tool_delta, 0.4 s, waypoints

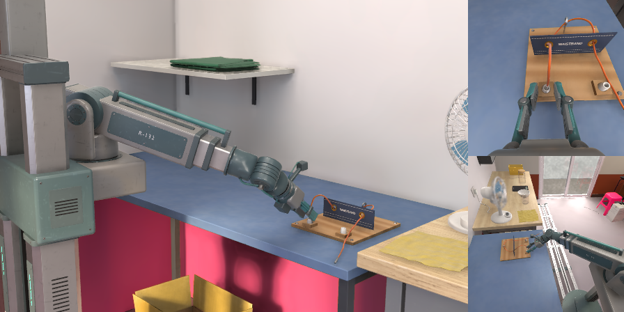R 211 573 1800, 55 65 53, 69 0 -72, 30. Base. Camera 622, 0 22 98, 100 0 0

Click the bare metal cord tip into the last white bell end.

R495502474500492500500 B500500500
